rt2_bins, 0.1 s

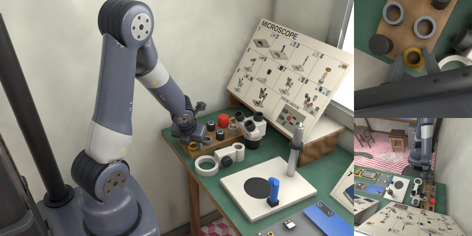R 408 158 40, 30 25 -92, 64 -77 0, 39. Base. Camera -2 -611 766, 34 75 -57, 89 -45 -6

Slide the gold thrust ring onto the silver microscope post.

0 128 129 128 128 128 128 187 128 128 128
